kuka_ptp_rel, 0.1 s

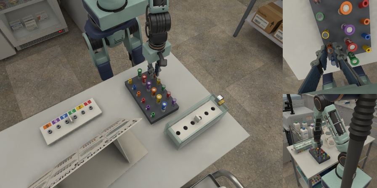R joints -17 30 -22 125 22 30 -19, 419 -13 81, -1 0 -100, -5 -100 0, 16. Torso joints 439. Base. Camera 839 -354 792, -43 28 -86, 54 84 0

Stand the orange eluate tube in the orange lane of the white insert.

PTP_REL {A1 0.00, A2 -0.13, A3 -0.07, A4 0.03, A5 -0.09, A6 0.09, A7 0.01}
GRIP(9.9)
